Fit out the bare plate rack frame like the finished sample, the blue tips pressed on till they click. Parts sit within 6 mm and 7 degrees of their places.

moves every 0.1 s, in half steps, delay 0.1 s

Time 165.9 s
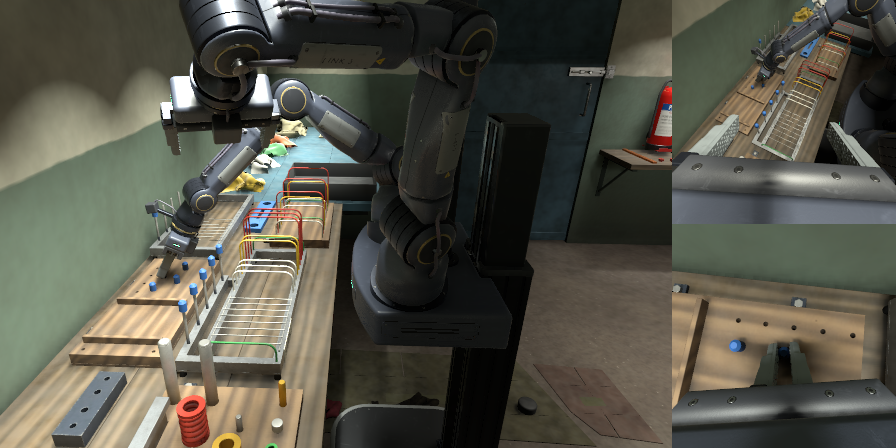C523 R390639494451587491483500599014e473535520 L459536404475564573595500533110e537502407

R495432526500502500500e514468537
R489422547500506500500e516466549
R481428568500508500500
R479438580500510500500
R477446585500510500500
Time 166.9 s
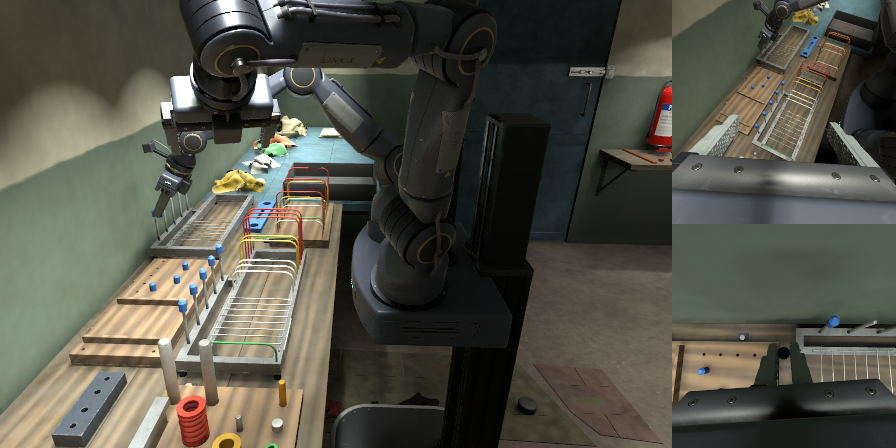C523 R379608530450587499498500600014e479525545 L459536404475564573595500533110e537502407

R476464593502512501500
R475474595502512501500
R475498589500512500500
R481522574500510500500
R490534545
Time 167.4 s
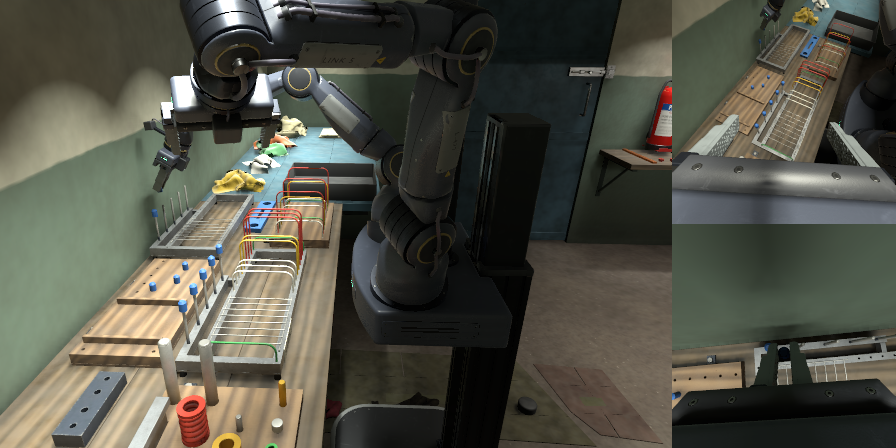C523 R372603554451587504509500600014e476531553 L459536405475564573595500533110e537502407

R496538522
R500522504
R504508501
hold
hold
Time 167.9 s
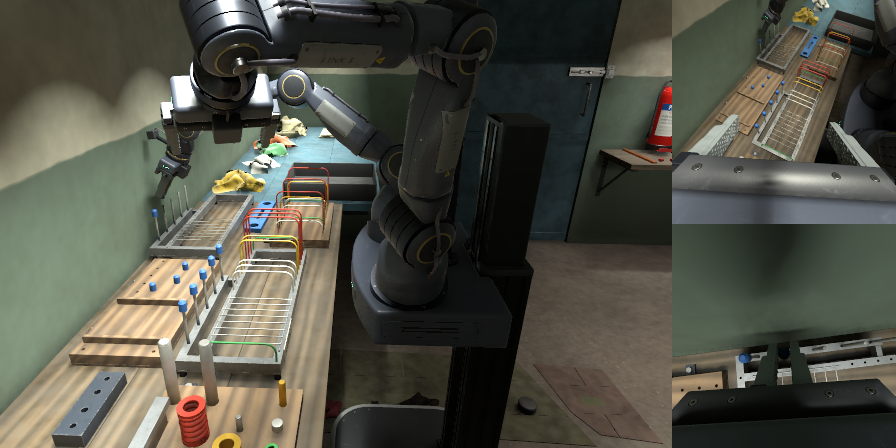C523 R371609558451587505510500600014e475533554 L459536405475564573595500533110e537502407

R500510500
R498522499497500501500
R500524500
R502516501
R502512501
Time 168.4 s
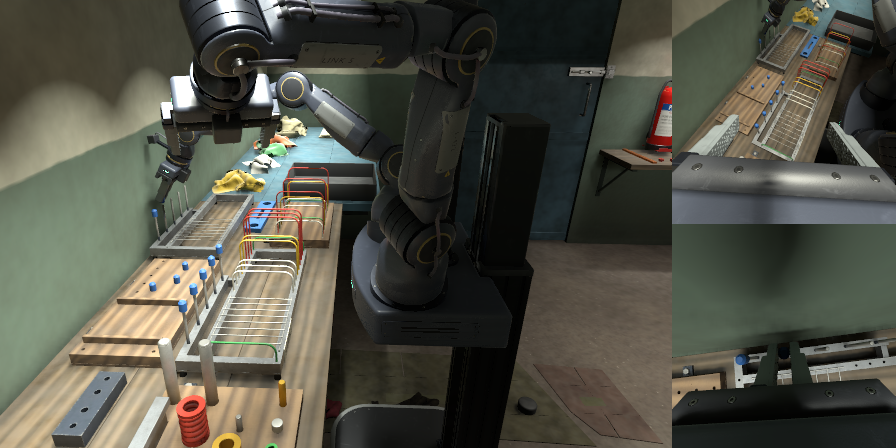C523 R370613558450587504510501600014e473535555 L459536405475564573595500533110e537502407

R502514501
hold
hold
R504502501
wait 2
R504506501
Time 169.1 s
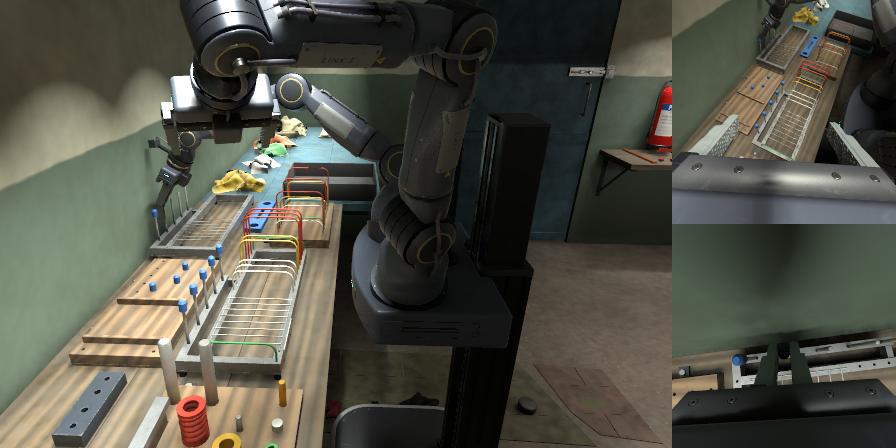C523 R370615558450586504510501600014e473536555 L459536405475564573595500533110e537502407

R504512501
R504520501
R504526501
R506530502
R506534502
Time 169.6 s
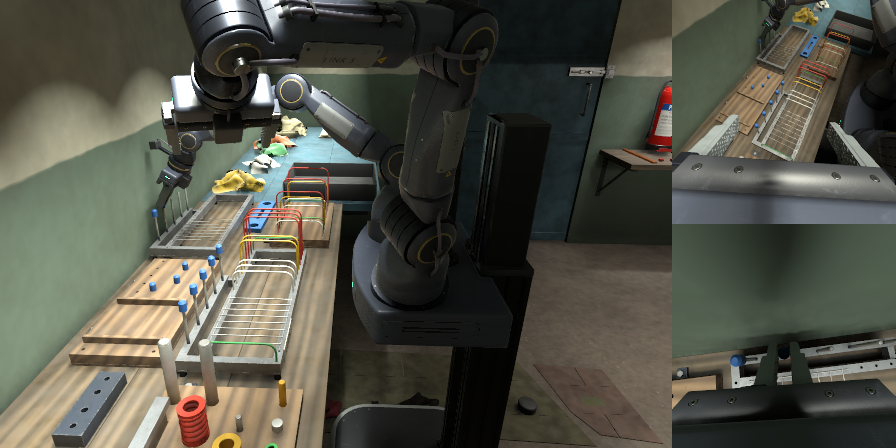C523 R370617558449586504510501600014e472536555 L459536404475564573595500533110e537502407

R504528501
hold
hold
R506516502
R506506502
R506502502
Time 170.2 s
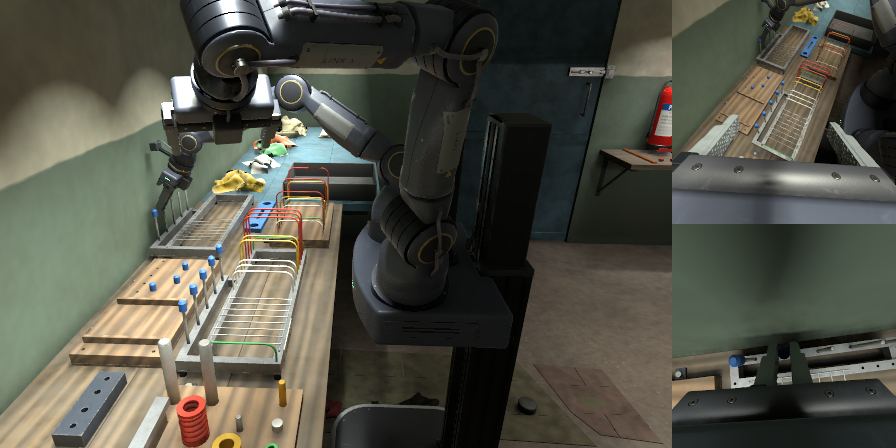C523 R370617558449586504510501600014e472537555 L459536404475564573595500533110e537502407

R506500502501500498510
hold
hold
hold
R503492499
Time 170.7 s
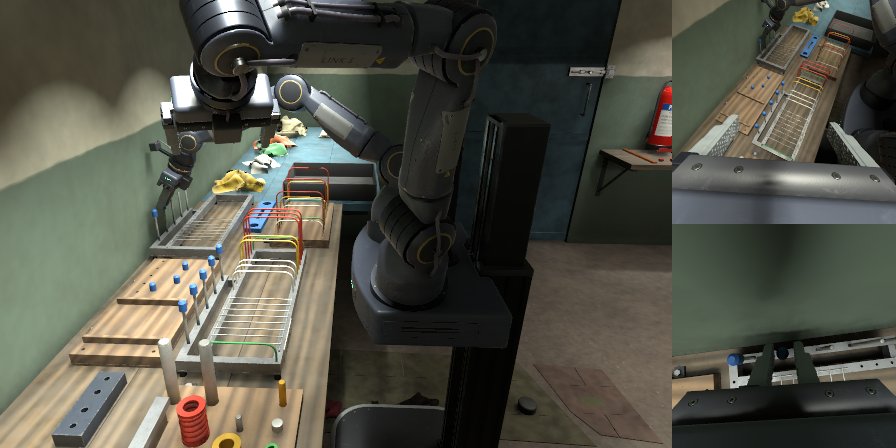C523 R371618558450586505510500600024e472536555 L459536405475564573595500533110e537502407

R503470499
R505450493500496500500
R516448474500488500500
R529462451500478500503
R538486433500470500500
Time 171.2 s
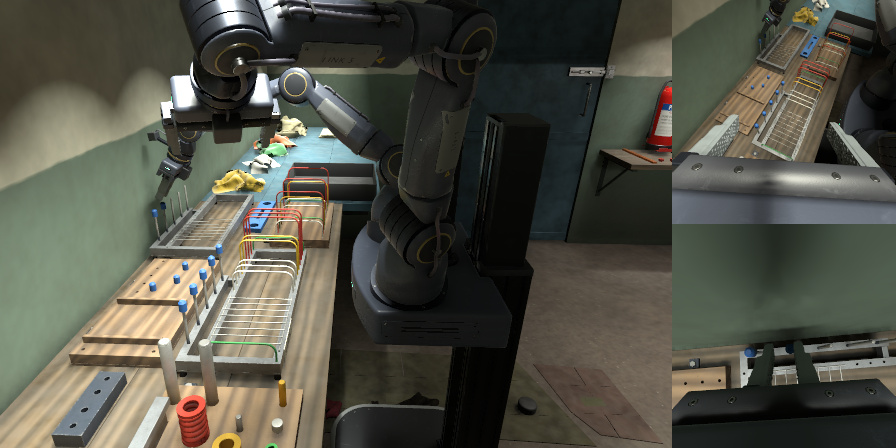C523 R373609554450587502503500600024e475532555 L459536405475564573595500532110e537502407

R544510422500464500500
R546524417500462500500
R548530417500462500500
R550534416500462500500
R549534420500464500500
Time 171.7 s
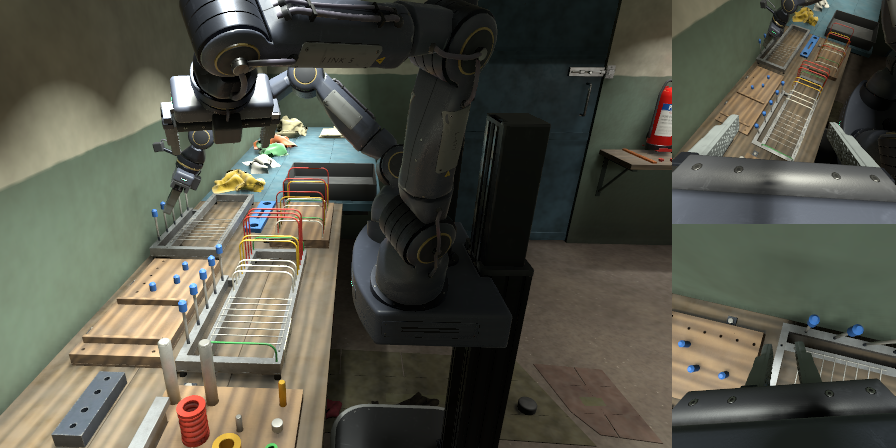C523 R384613532452586485470500595027e481526556 L459536405475564573595500532110e537502407

R547534419498462499500
R547536419498462499500
R549542420500464500500
R547548426500466500500
R534548444500474500500
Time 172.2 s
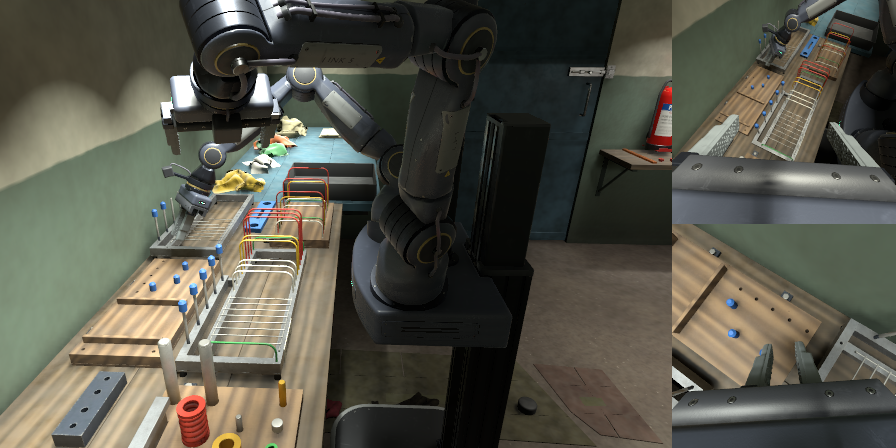C523 R398625508461587469437500578027e478529557 L459536405475564573595500533110e537502407

R520544469500486500500
R510526489500494500500
hold
hold
hold
R501512503
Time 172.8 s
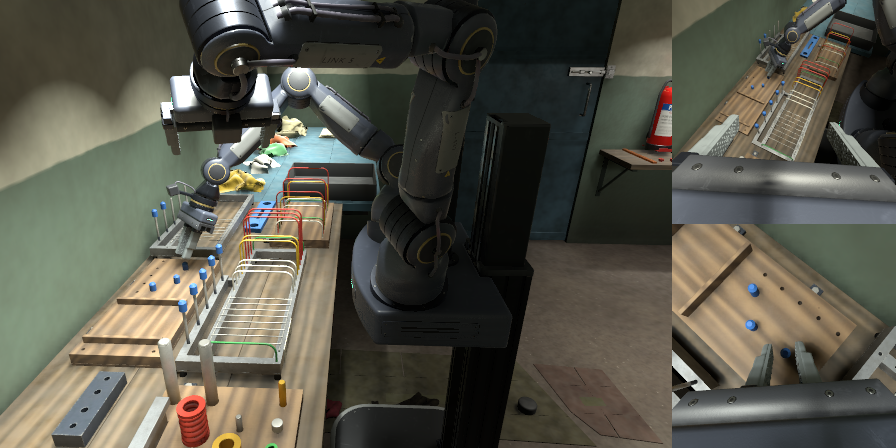C523 R401632504463587466432500573027e476532556 L459536405475564573595500533110e537502407

R501528503
R501534503
R501528503
R501518503
R502508501
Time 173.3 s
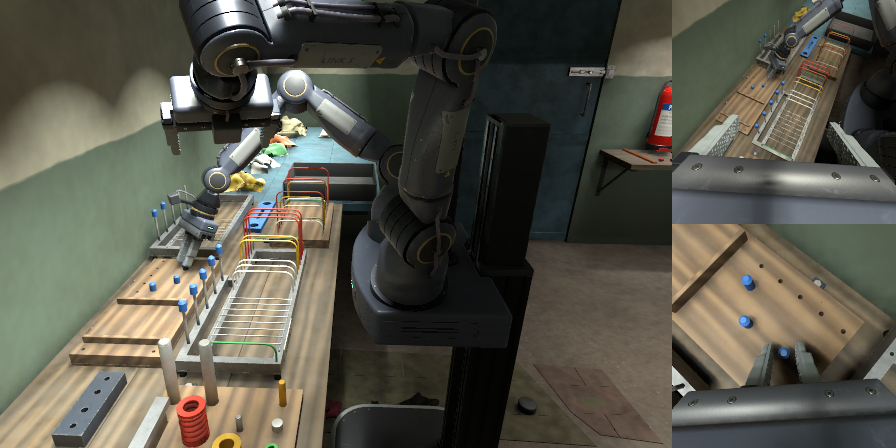C523 R401638504463587466432500573027e473536556 L459536405475564573595500533110e537502407

hold
hold
R502498501498500499473
hold
R501500503500500500500
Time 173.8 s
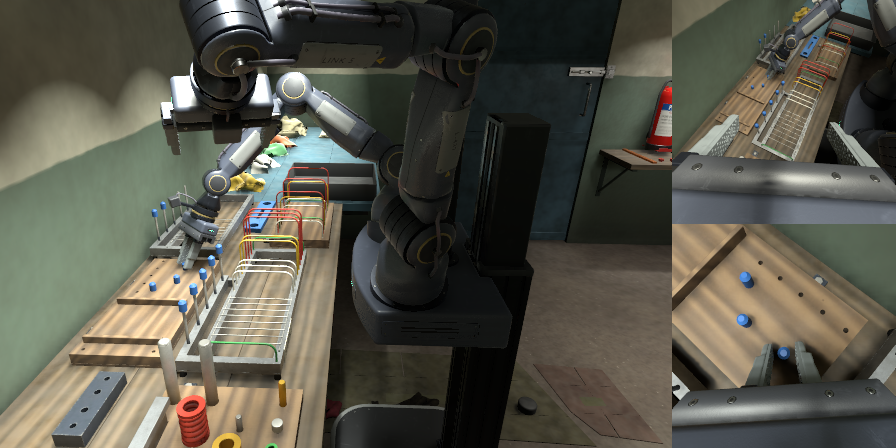C523 R401639504464586466432501573027e472537556 L459536405475564573595500533110e537502407

hold
R502498501
hold
R504494501
R500474504
R498452512500504500500
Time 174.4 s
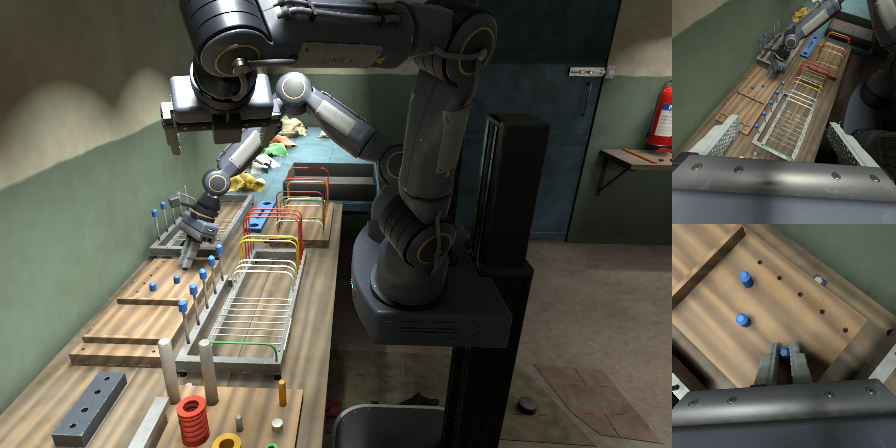C523 R401639505464587466432500573014e473536556 L459536405475564573595500533110e537502407

R487434534500512500500
R477428556500522500500
R469434578500530500500
R465448587500534500500
R461454594500536500500
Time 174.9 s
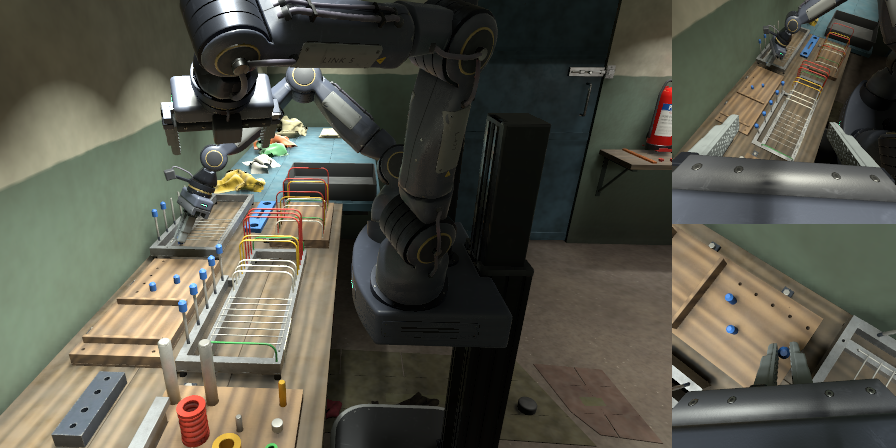C523 R395622518458587473446500584014e481527559 L459536405475564573595500532110e537502407

R461456594500536500500
R460456596500536500500
R463458595500536500500
R462458597502536501500
R463460595502536501500
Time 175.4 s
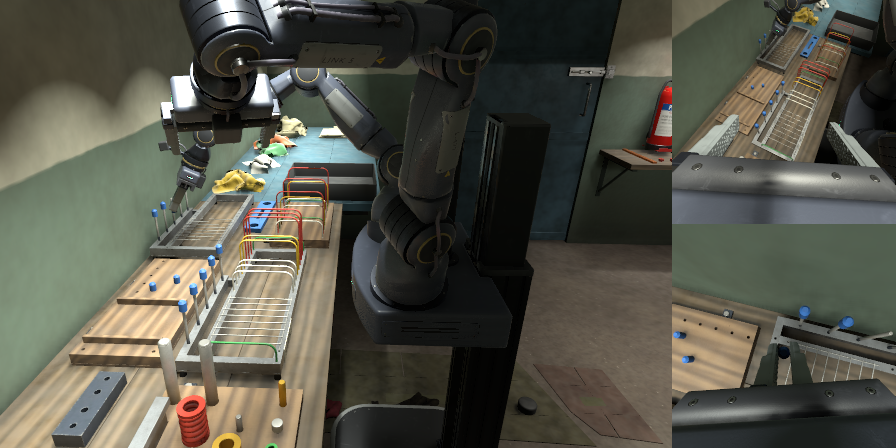C523 R384610544452587488478501597014e482526560 L459536405475564573595500533110e537502407

R463462595500536500500
R465468594500536500500
R467484588499534502500
R472504575501528503500
R483524551502518501500
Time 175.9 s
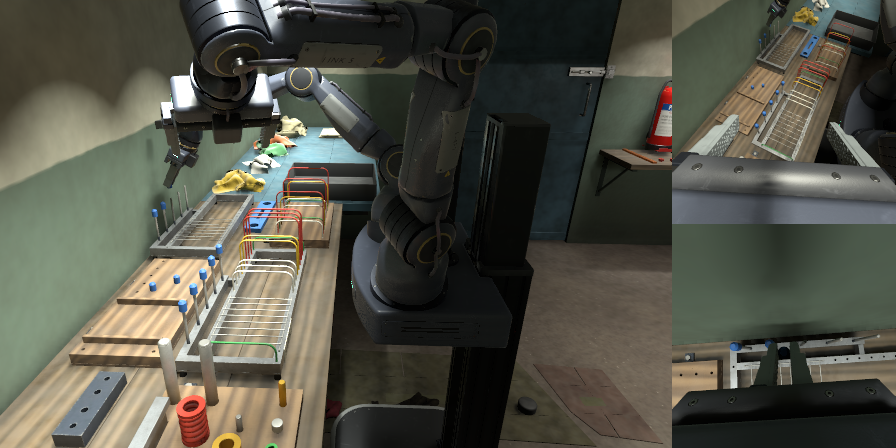C523 R373603568450587504510501599014e477532560 L459536405475564573595500533110e537502407

R494534523500508500500
R499524508500504500500
hold
R503500499
hold
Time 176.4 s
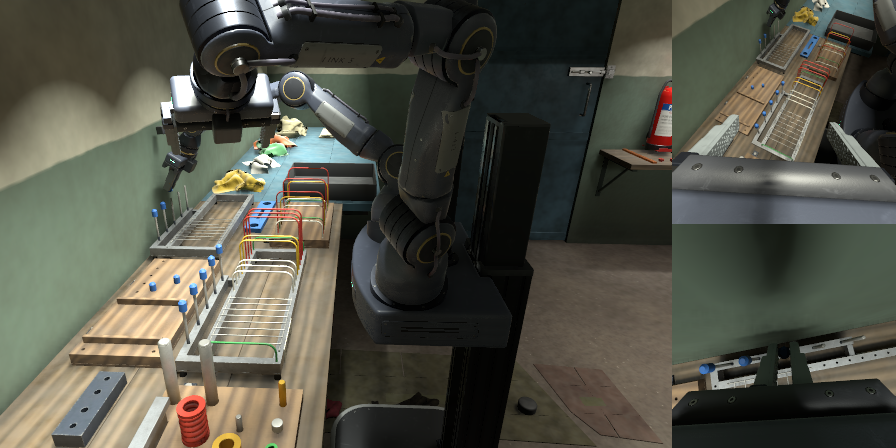C523 R371609573451587508516500599014e475535560 L459536405475564573595500533110e537502407

hold
hold
R503498499
hold
R503498499
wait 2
R503512499
R503524499
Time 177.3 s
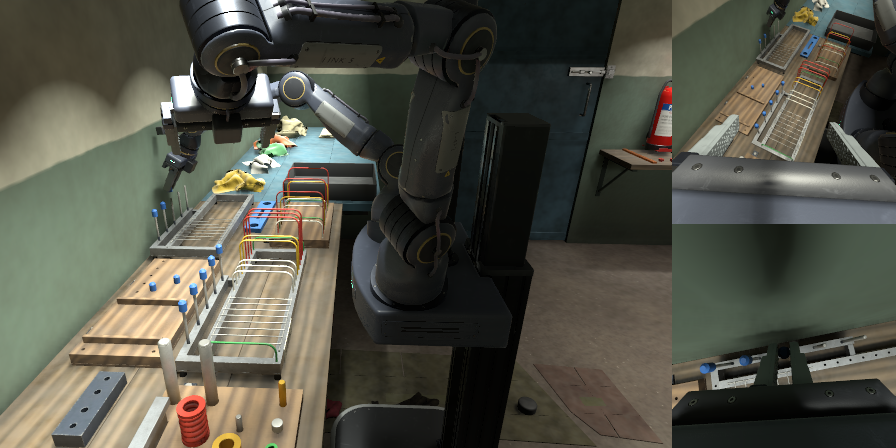C523 R371609573451587508516500599014e475535560 L459536405475564573595500533110e537502407

R502524501
R502514501
R502514501
R502514501
R502508501
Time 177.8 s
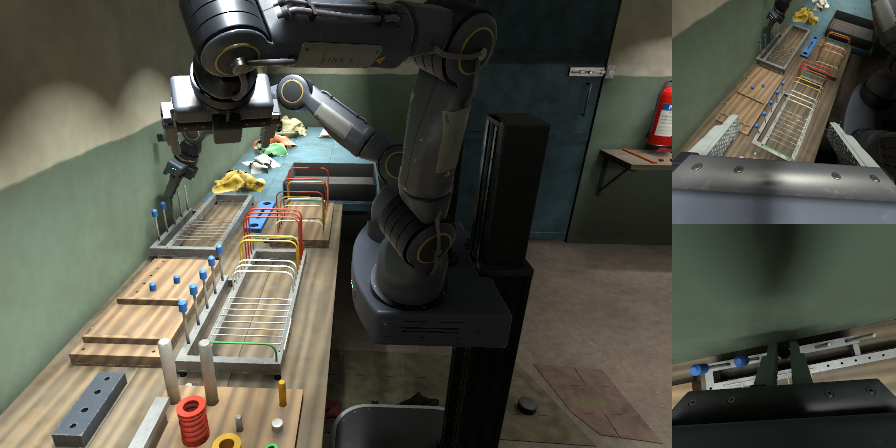C523 R371615573451587508516500599014e474537560 L459536405475564573595500533110e537502407

hold
R504504500500500500500
hold
hold
R502508501
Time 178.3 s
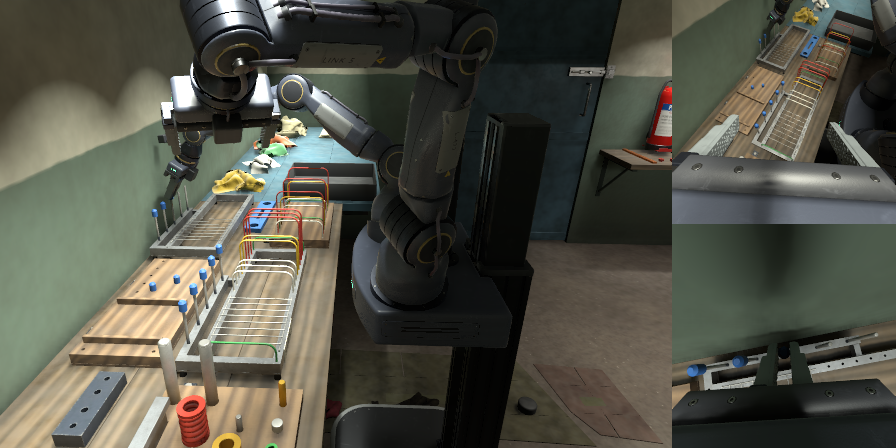C523 R372615573450586508516500599014e474537560 L459536405475564573595500533110e537502407

R502514501
R504522501
R504526501
R504532500
R504536500
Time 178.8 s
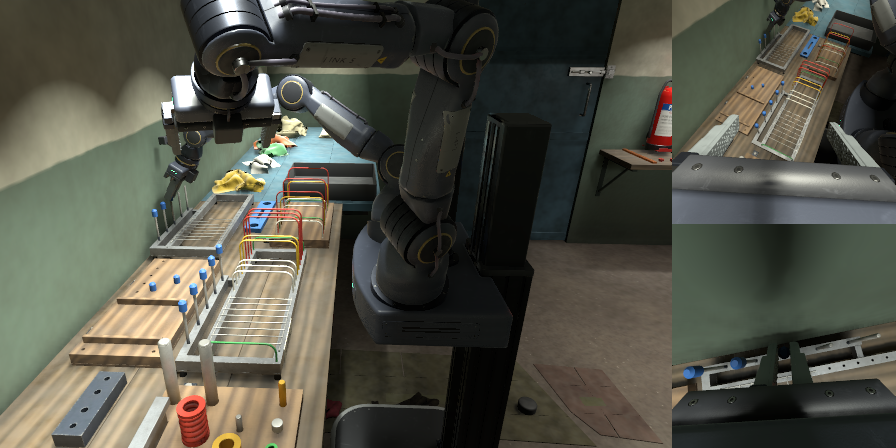C523 R371617573449586508516500599014e473538560 L459536404475564573595500533110e537502407

R504528501
hold
hold
R508516501
R508506501
R504502500
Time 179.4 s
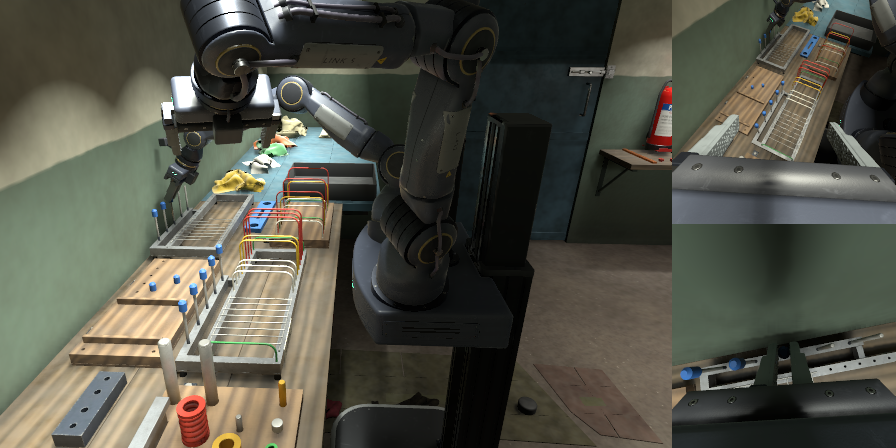C523 R371618573449586508516500599014e473538560 L459536404475564573595500533110e537502407

R504500500499500497510
hold
hold
hold
hold
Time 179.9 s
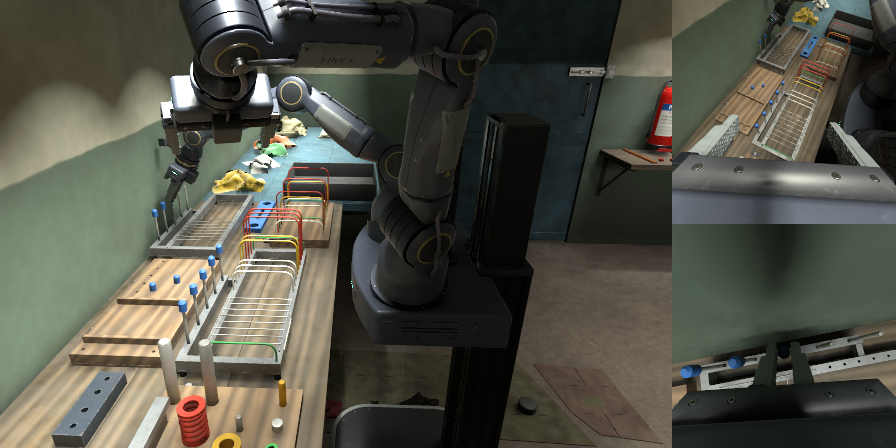C523 R372618573451587508516501599024e473538560 L459536405475564573595500533110e537502407

hold
R502494501
R503472499
R503450493500498500500
R510436472500490500500
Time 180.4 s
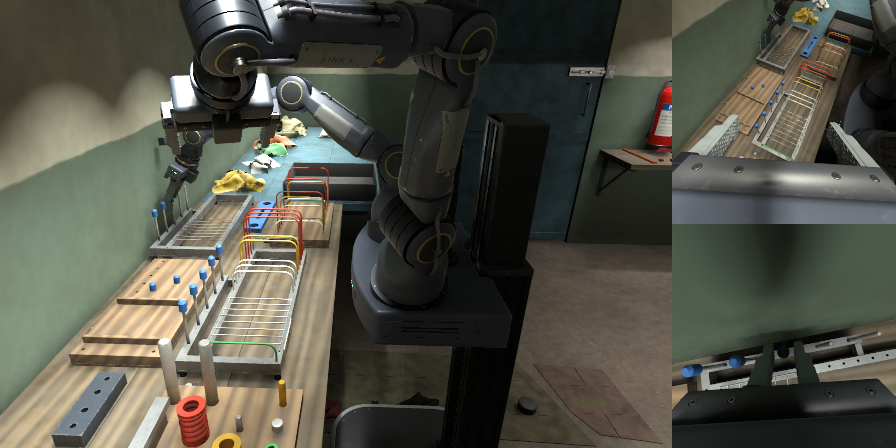C523 R372614573450587508516501599024e475536560 L459536405475564573595500533110e537502407

R519438448499482502503
R527462421499474504500
R534494402499468502500
R536512396499466502500
R535518394499464504500
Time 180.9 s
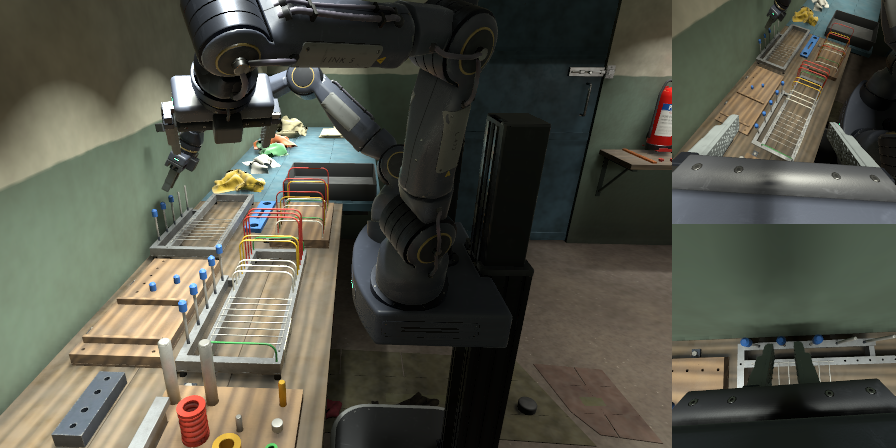C523 R378605553449586496494501600026e482526558 L459536405475564573595500532110e537502407

R536522398499466504500e507494503
R536524398499466504500
R536526396499466504500
R536526398499466502500
R538528399499466502500
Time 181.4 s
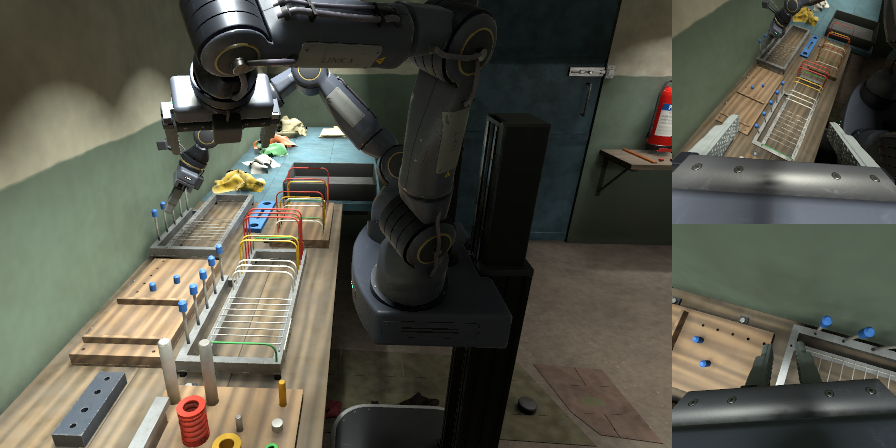C523 R387612525450584479462501593027e482525557 L459536405475564573595500532110e537502407

R538530397499464504500
R537530401497466503500
R536530403497466501500
R537542407499468502500
R530550419499474504500
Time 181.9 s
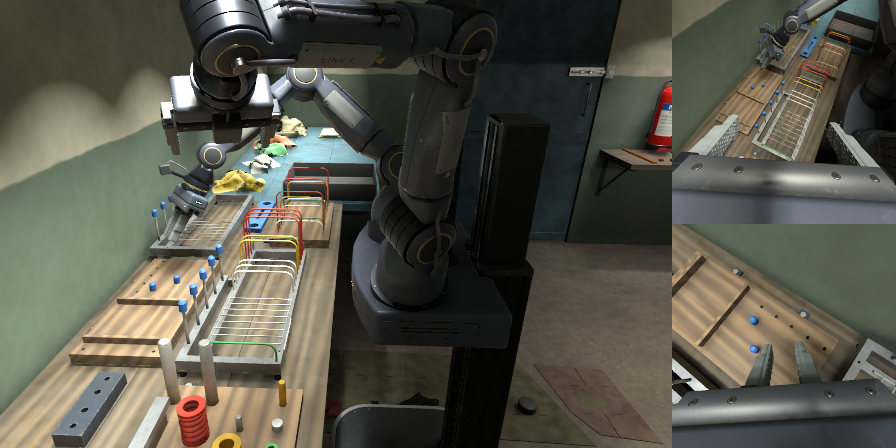C523 R397621497458583463434501576027e477530553 L459536405475564573595500533110e537502407

R521552448499482502500
R511544476
R505524493498498499500
hold
R501498503499500502500
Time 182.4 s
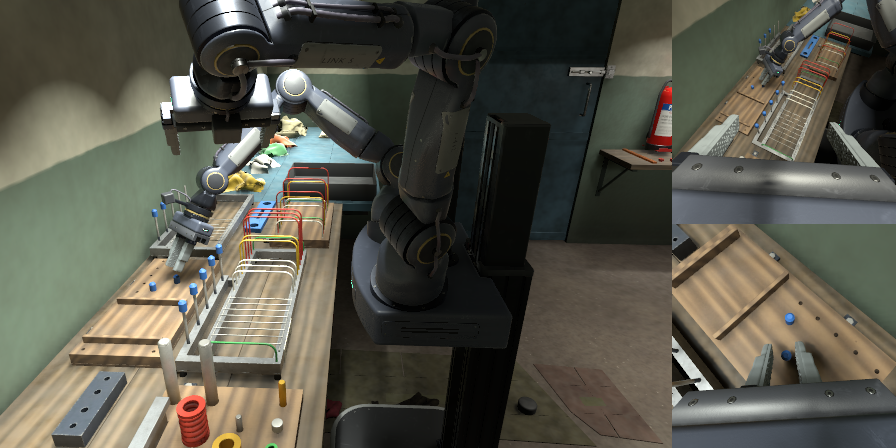C523 R401631487461582458427500568027e472536550 L459536404475564573595500533110e537502407

hold
hold
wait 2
R503498503
hold
R501498503
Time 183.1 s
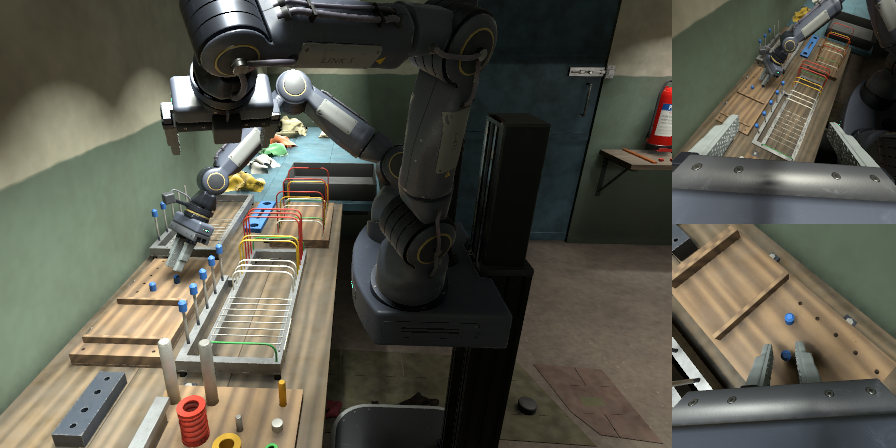C523 R401631487461582458427500568027e472535551 L459536404475564573595500533110e537502407

hold
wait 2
R503514503
R503528503
R501532503
R501528503
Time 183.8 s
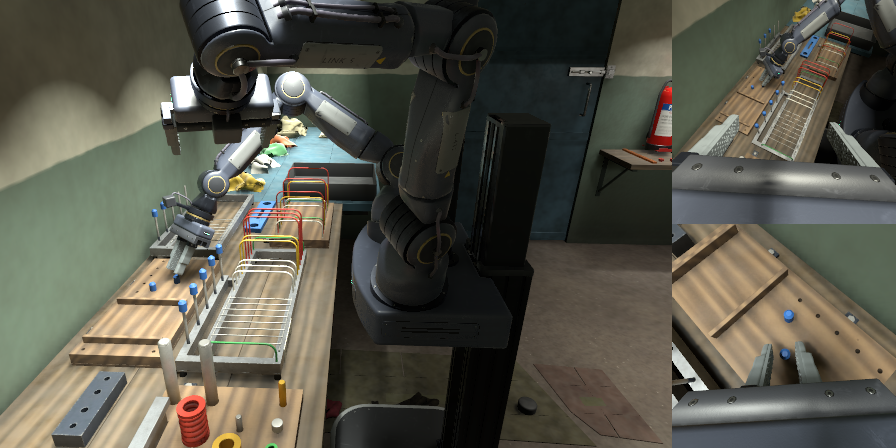C523 R401636487461582458427500568027e470538550 L459536404475564573595500533110e537502407

R502518501
R502510501
hold
hold
R502498501500500500473
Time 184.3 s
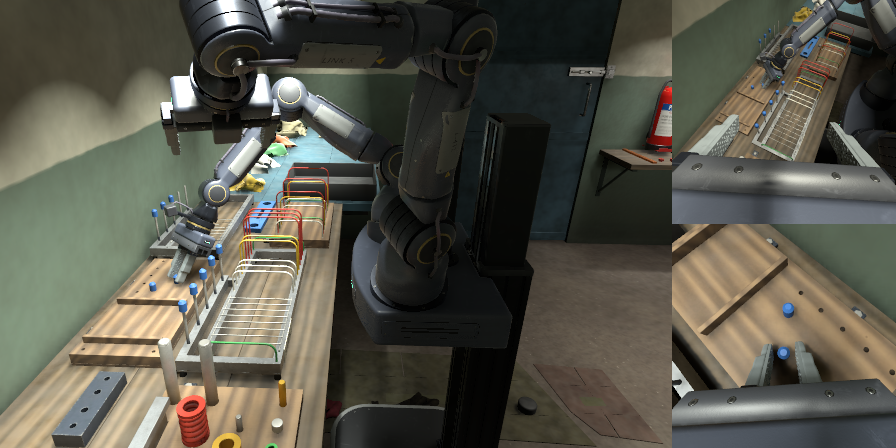C523 R400639487461582458426500568027e469540550 L459536404475564573595500533110e537502407

hold
hold
hold
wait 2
R503494503
R502472505
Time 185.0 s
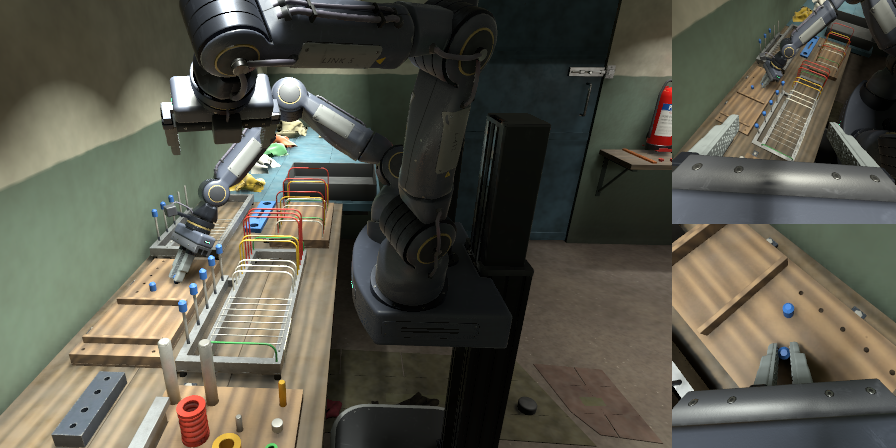C523 R400639487461582458426500568014e469540550 L459536404475564573595500533110e537502407

R498448512500502500500
R491432535500510500500
R483426562500518500500
R478436588500526500500
R473452601500530500500
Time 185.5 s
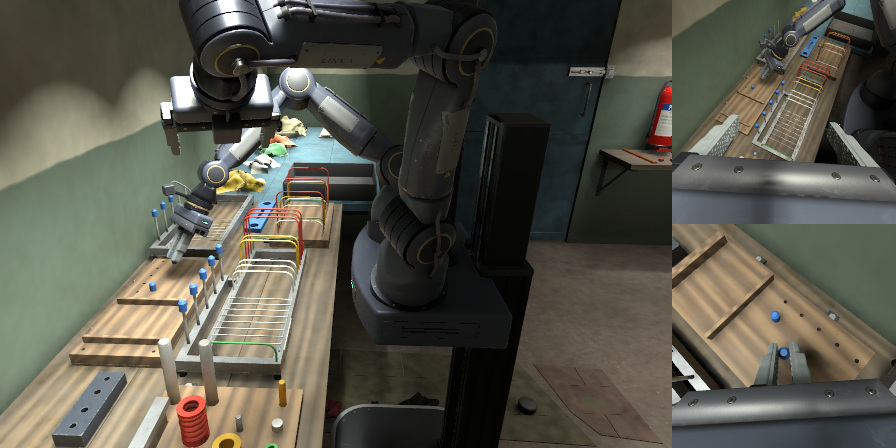C523 R398624497457582462433500574014e478530555 L459536404475564573595500532110e537502407

R471464607500532500500
R470468604500532500500
R471468607500532500500
R470466608500532500500
R474466605500532500500
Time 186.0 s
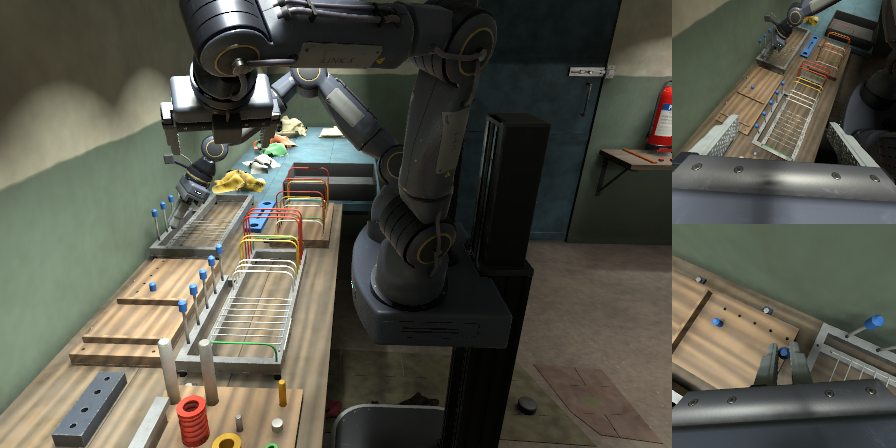C523 R389615526448582476458500591014e484525561 L459536405475564573595500533110e537502407

R471466607500532500500
R474468605500532500500
R473468607502532501500
R473468607502532501500
R473470607500532500500
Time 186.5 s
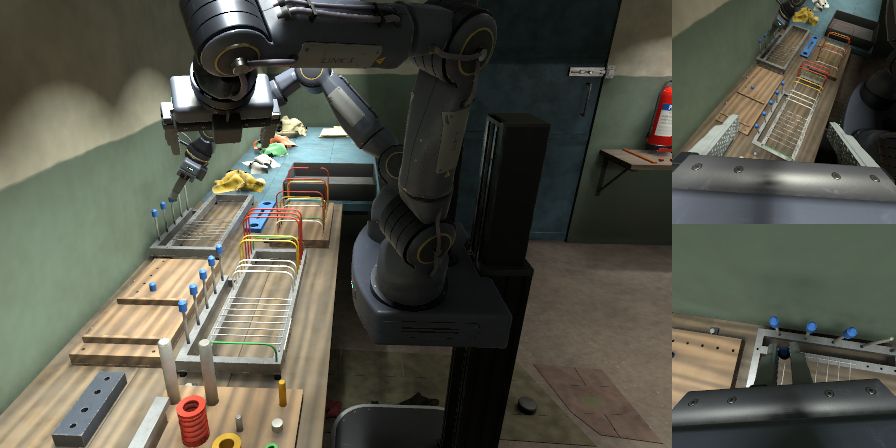C523 R381606554443582492487500599014e485525563 L459536405475564573595500533110e537502407

R472472609500532500500
R474480605500532500500
R476498600502530501500
R480518589502526501500
R487534557499518502500
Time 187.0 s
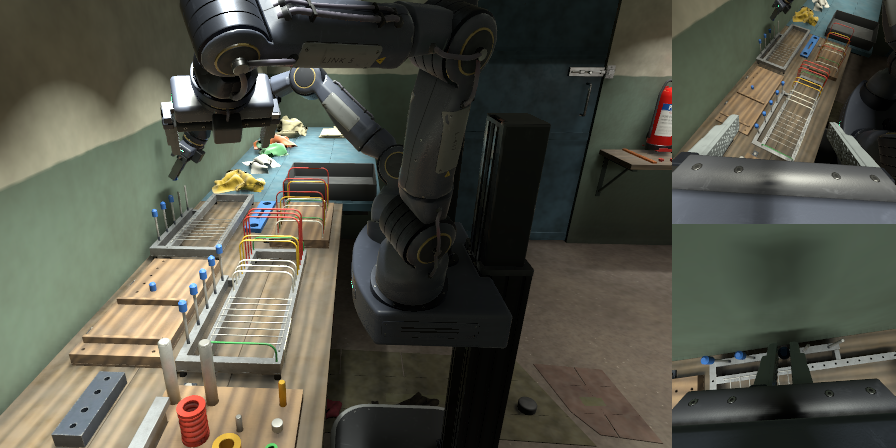C523 R373602583444582509516500599014e480532565 L459536405475564573595500533110e537502407

R497538526499508502500
R501524509
R502508501
hold
hold
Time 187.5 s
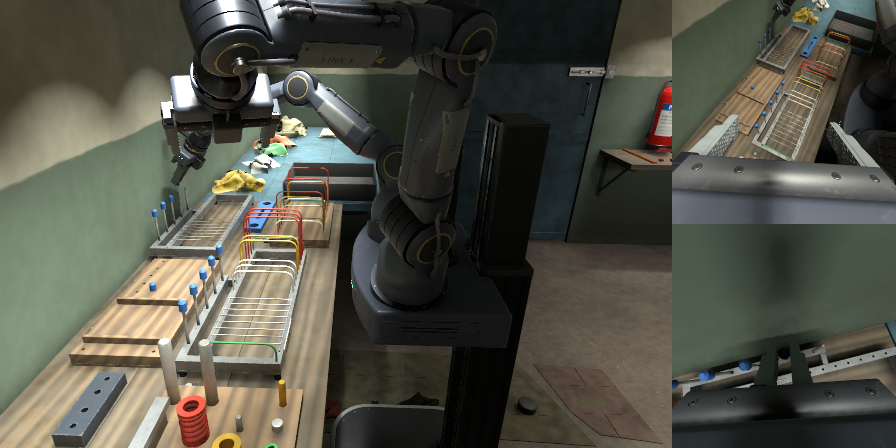C523 R372609588444582512522500598014e478535566 L459536405475564573595500533110e537502407

hold
hold
R503498499
hold
R503498499
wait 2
R502510501
R502522501
R502524501
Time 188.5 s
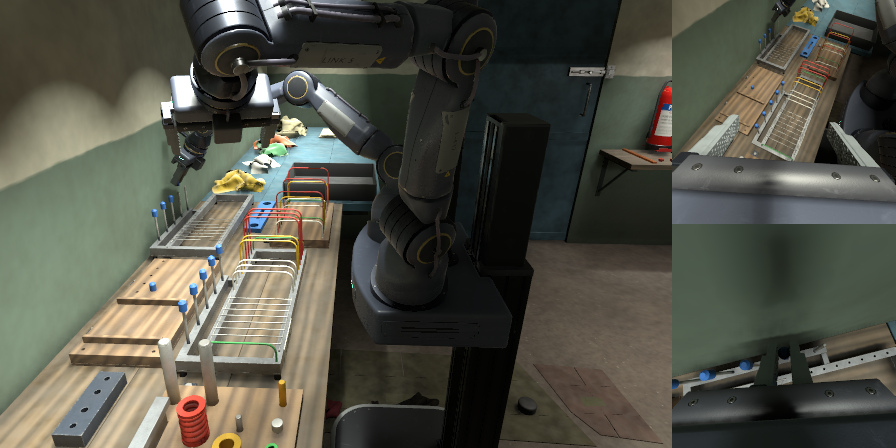C523 R372611588444582512522500598014e477536566 L459536405475564573595500533110e537502407

R502516501
R503514499
R503514499
R502508501
R502504501
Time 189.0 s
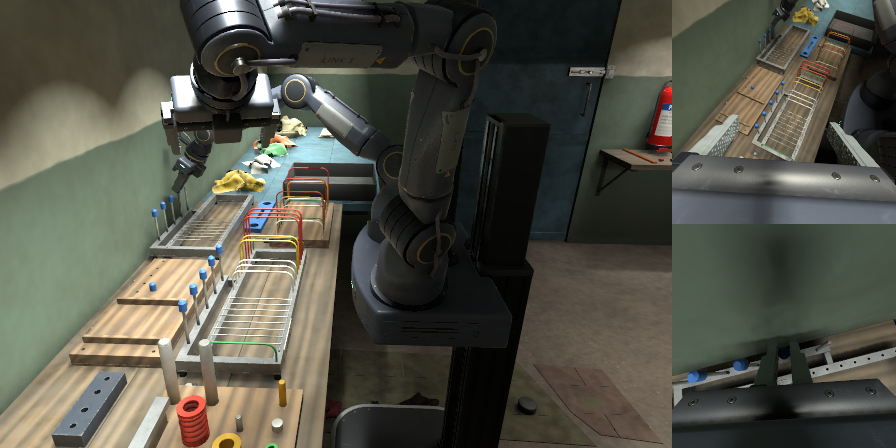C523 R372615588444582512522500598014e476537566 L459536405475564573595500533110e537502407

R503504499501500498500
hold
hold
R502506501
R502512501
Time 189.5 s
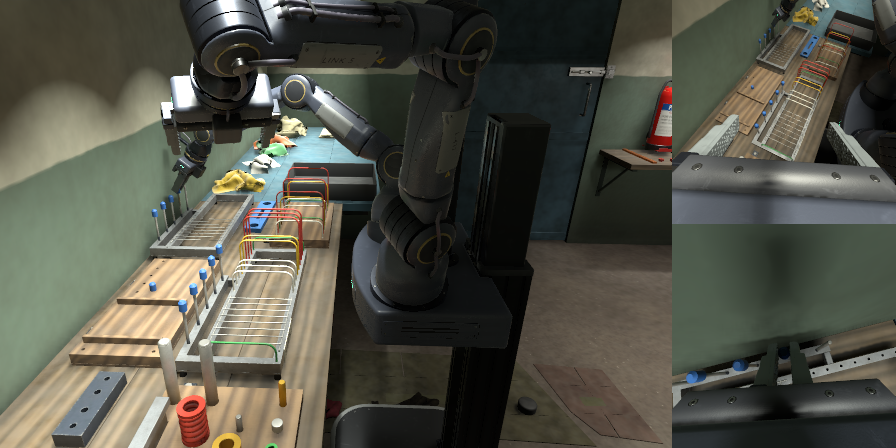C523 R372615588444582513522500598014e476537566 L459536405475564573595500533110e537502407

R502520501
R504526501
R506530502
R504530501
R504528500
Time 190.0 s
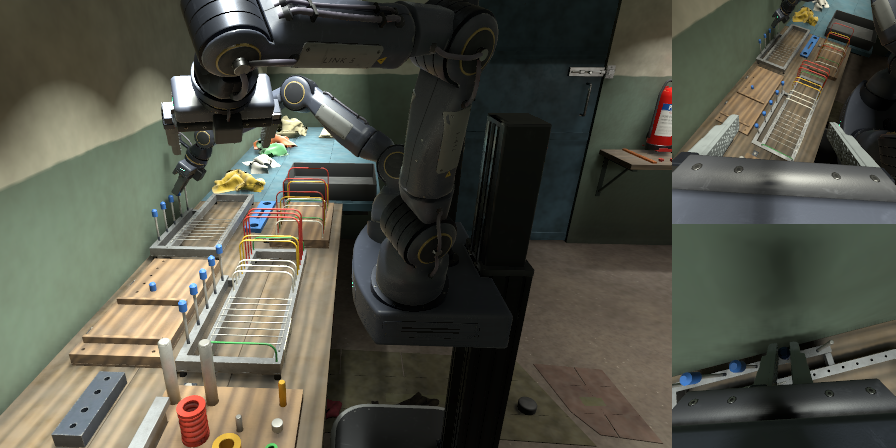C523 R372617588443581513522500598014e475538566 L459536404475564573595500533110e537502407

hold
hold
R506516500
R506506500
R504502500
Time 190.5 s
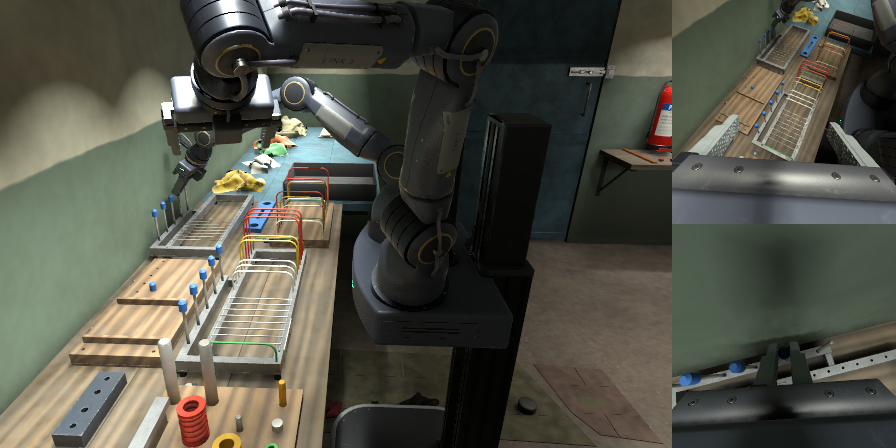C523 R372617588443581513522500598014e475539566 L459536405475564573595500533110e537502407

R504500500499500497510
hold
hold
hold
R502494501
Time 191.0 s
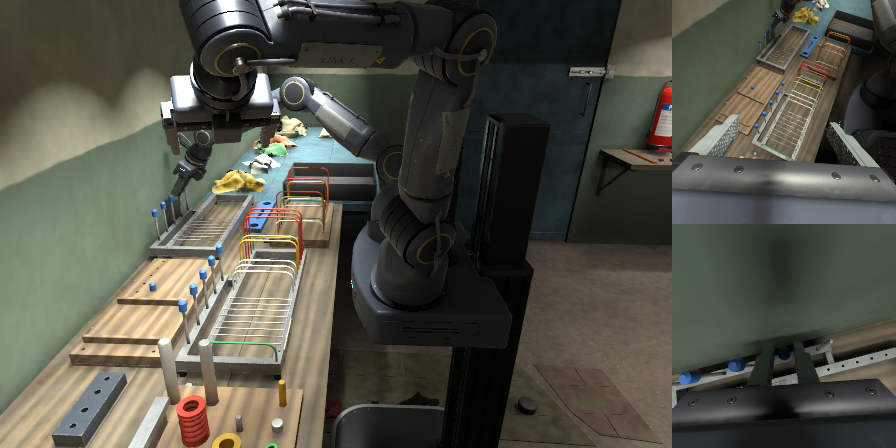C523 R372618588444582512522500598024e475538566 L459536405475564573595500533110e537502407

R503472499
R502448494502498501500
R506432472501494503500
R509432446499488502503
R514450418499482502500
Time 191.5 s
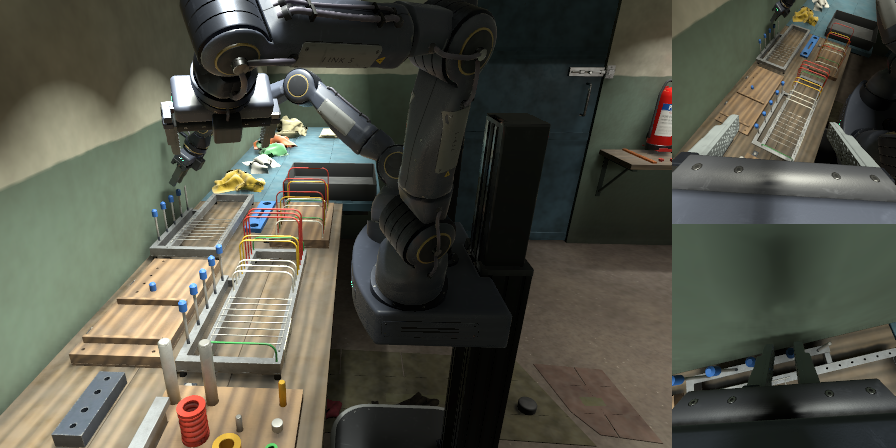C523 R373605582443582510517500598024e480531564 L459536405475564573595500532110e537502407

R516476399499480502500
R516496393499478502500
R518504389499476502500
R518510394499478502500
R518512394499478504500
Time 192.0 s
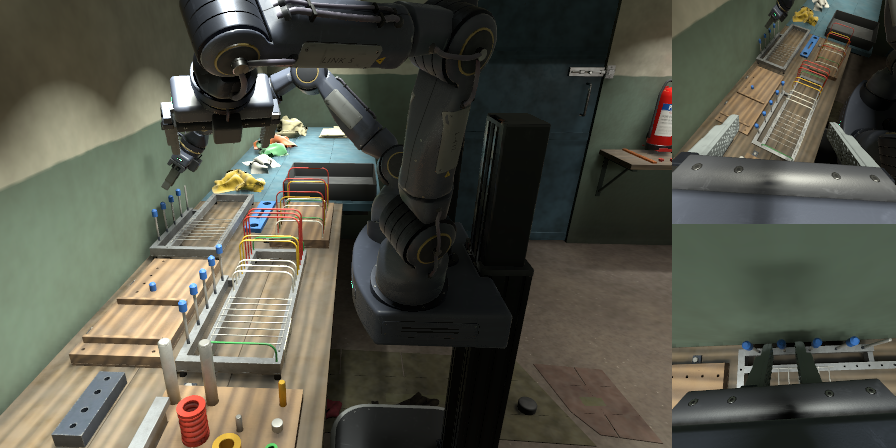C523 R376603556441581499499500600027e483525559 L459536405475564573595500533110e537502407

R518518394499476504500
R518520394499476502500
R517522397499478502500
R517524396499478502500
R519526392499478502500
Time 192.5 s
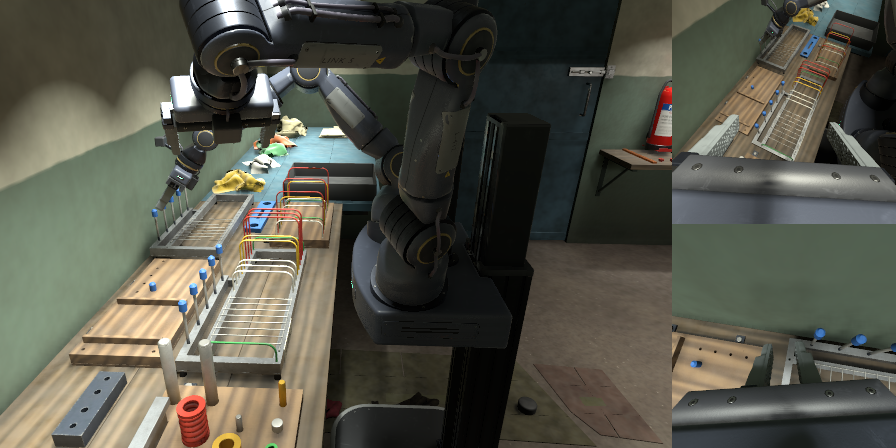C523 R381608527440579486478501597027e483523552 L459536405475564573595500533110e537502407

R520526394499478502500
R519524398499478504500
R519526396499476504500
R519528398499478502500
R518532400499478502500
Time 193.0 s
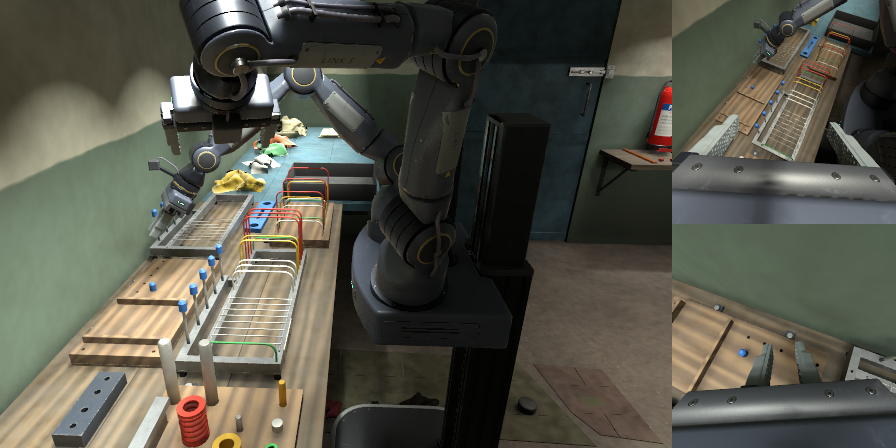C523 R386617496444578472456500590027e477527540 L459536405475564573595500533110e537502407

R517544408499480502500
R515554425499484502500
R512556451497490501500
R506546479497494501500
R503526497
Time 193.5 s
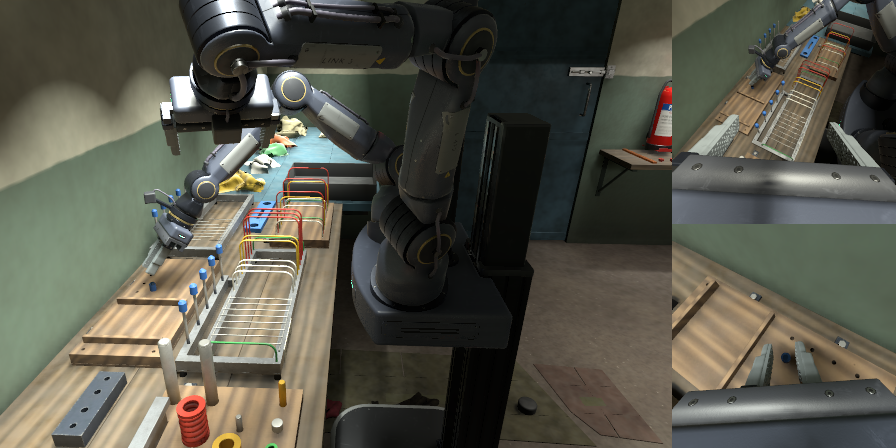C523 R389630478447577464445500583027e471535532 L459536404475564573595500533110e537502407

hold
hold
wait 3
R500498504
hold
hold
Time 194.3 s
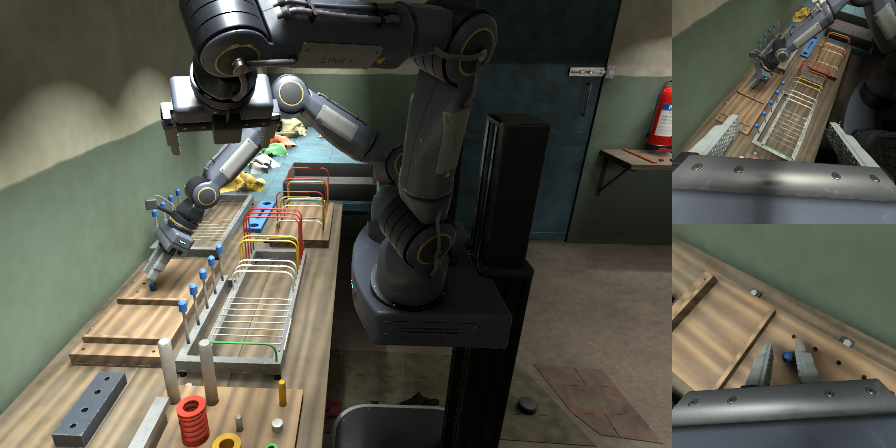C523 R389632478447577464444500583027e471536532 L459536404475564573595500533110e537502407

hold
R501512503
R502526505
R502532505
R501528503
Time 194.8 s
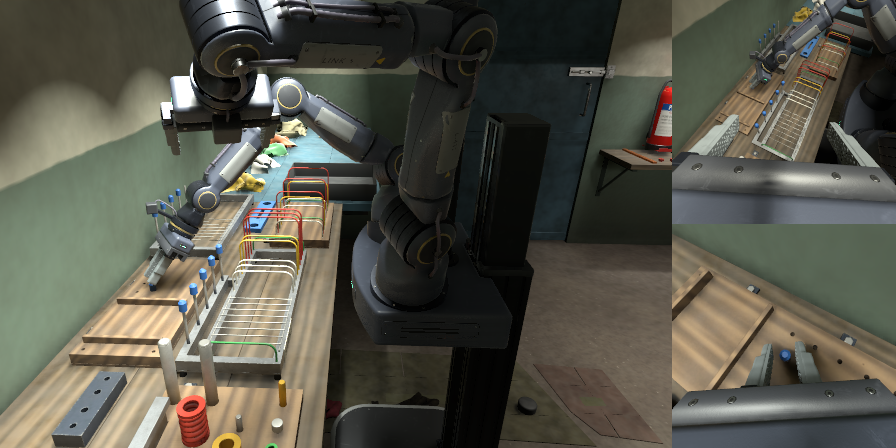C523 R389636479447577464444500583027e469539532 L459536404475564573595500533110e537502407

R501518503
R503510503
hold
hold
R502498501500500500473
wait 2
